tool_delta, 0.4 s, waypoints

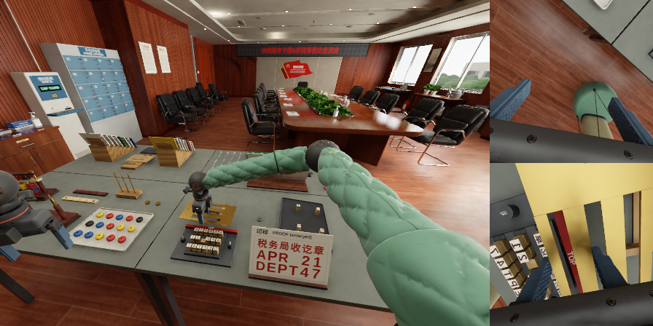R -195 633 602, 0 100 -1, 18 1 98, 56. L -559 438 295, 0 100 0, 96 0 28, 110. Camera 731, 0 48 88, 100 -1 0

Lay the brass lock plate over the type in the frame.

R479407504499499496490 L500500500500500500500
